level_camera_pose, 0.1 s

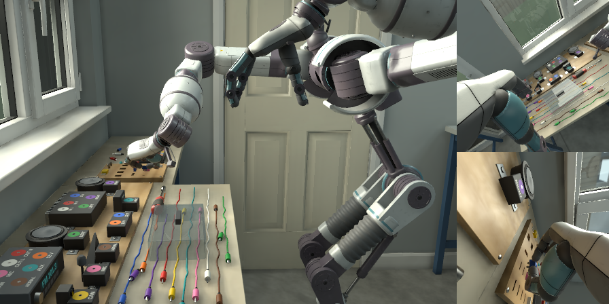R -296 436 1490, -6 69 73, -100 -8 -1, 4, tips 24 39 134, 27 73 135, 9 54 85. L 85 118 921, 0 100 0, 100 0 -1, 119, tips 22 14 152, 30 -130 154, 6 -130 154. Base. Camera 487, 0 25 97, 100 0 0
R426609623494569573400492499004t500500500i500500500m500500500 L521529480500600500600500499119t500500500i500500500m500500500 B500500500

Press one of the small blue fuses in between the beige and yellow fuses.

R426611623494567574400492499001t500502499i500497499
